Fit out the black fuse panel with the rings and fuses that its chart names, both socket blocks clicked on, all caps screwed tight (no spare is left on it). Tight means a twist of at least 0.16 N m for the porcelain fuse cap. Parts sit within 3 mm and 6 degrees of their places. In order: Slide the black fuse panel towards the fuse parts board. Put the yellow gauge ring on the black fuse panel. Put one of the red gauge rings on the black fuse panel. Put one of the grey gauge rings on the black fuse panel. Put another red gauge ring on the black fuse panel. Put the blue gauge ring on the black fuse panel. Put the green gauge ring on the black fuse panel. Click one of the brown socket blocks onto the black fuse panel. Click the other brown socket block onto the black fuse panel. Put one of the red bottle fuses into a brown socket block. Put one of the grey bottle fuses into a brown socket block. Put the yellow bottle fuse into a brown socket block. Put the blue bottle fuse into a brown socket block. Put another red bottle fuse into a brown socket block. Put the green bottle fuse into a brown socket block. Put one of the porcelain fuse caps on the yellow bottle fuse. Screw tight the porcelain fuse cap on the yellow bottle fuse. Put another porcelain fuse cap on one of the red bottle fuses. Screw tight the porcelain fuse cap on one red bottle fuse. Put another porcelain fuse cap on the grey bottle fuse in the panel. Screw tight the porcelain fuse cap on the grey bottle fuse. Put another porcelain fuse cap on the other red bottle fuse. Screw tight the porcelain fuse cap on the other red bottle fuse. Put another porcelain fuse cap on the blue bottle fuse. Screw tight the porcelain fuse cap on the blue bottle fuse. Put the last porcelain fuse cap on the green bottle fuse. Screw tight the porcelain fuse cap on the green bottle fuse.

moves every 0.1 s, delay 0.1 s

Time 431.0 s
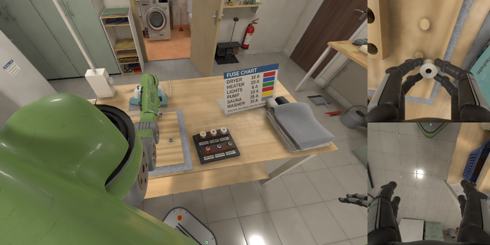C553 R650639257500600500469500595126t518426647i518574647m482574647r482426647e584602226 L455680405500600499465501594020t518518646i518482647m482482646r482518647e463621328 E537553

Lt500496499i500507498m500504498r500494498
L500499499t500492496i500513494m500512495r500487494
L500497499t500488495i500519491m500517493r500481492
L500488498500497500500
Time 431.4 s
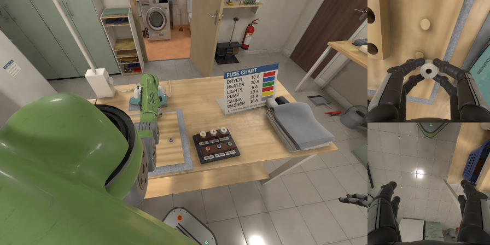C553 R650639257500600500469500595126t518426647i518574647m482574647r482426647e584602227 L455680405500600500465500594014t518515646i518485646m482485645r482515646e463622328 E537553

L503477494500493500500t500490496
L514472483500483500500t500492496i500516493m500512495r500485493
L527473472500472500500t500491496i500518492m500514494r500483492
L539482464500464500500
